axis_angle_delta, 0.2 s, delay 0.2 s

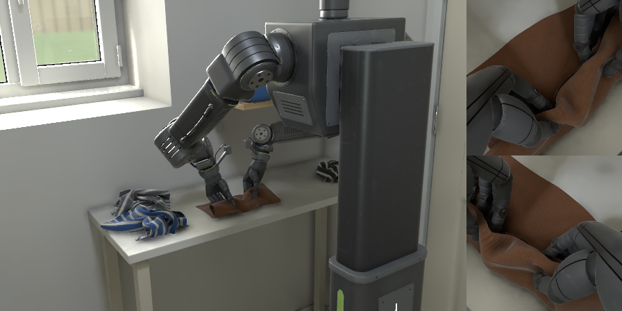R 456 -51 833, -69 27 -67, 72 21 -66, 2, tips 13 38 101, 18 51 104, 4 54 105, -10 52 102, -21 71 93. L 452 35 827, -69 -27 -67, -72 20 67, 0, tips 13 -34 104, 18 -46 106, 4 -45 105, -10 -40 102, -23 -41 92. Base. Camera -798 792 1420, 82 -50 -29, -53 -85 -3

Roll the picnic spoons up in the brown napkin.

right position: -0.4 0.1 -0.5; rotation: 0.55 0.83 -0.07 1.2; gripper: 0.0; thumb: 0.0 0.2 0.0; index: 0.0 -0.2 0.0; middle: 0.0 -0.2 0.0; ring: 0.0 0.0 0.0; little: -0.2 0.4 -0.1
left position: 0.0 0.1 0.1; rotation: -0.53 -0.85 0.01 0.6; gripper: 0.0; thumb: 0.0 -0.3 -0.1; index: -0.1 0.3 -0.1; middle: 0.0 0.0 -0.1; ring: 0.0 -0.4 0.0; little: -0.1 -0.4 0.0
